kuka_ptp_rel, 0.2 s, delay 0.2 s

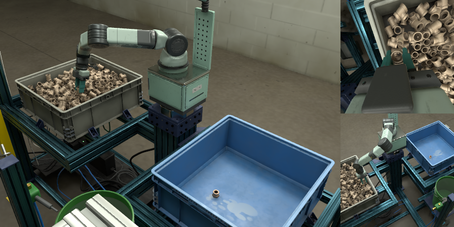R joints 27 77 -57 94 -86 -64 60, 292 -490 972, 27 -1 -96, -4 -100 0, 30. Camera 1166 1004 1885, -62 -56 -55, -67 74 1

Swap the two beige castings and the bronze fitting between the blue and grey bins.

PTP_REL {A1 4.39, A2 4.21, A3 1.02, A4 -7.52, A5 0.15, A6 0.77, A7 1.68}
GRIP(0.0)
